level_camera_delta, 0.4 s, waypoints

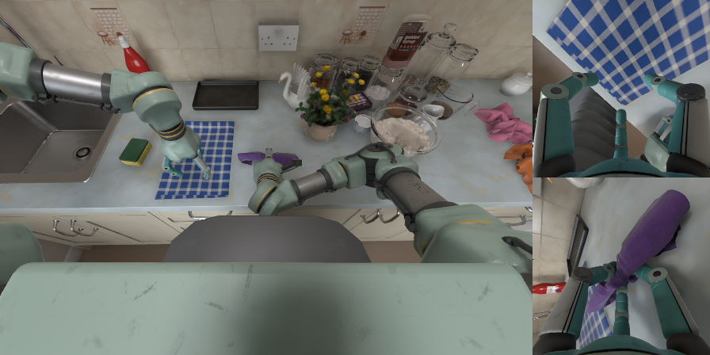R 7 541 381, 1 51 86, -4 86 -51, 3, tips 0 -10 146, 8 5 145, -8 6 146. L -209 483 310, 0 100 0, 10 0 99, 73, tips 0 45 146, 39 -22 146, -39 -22 147. Base. Head 0 60. Camera 1483, 0 87 50, 100 0 0

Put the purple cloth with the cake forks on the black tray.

R499502488497500500498t500515491i483490488m517488488 L500500500500500500501t500501500i500500500m500500500 B500500500
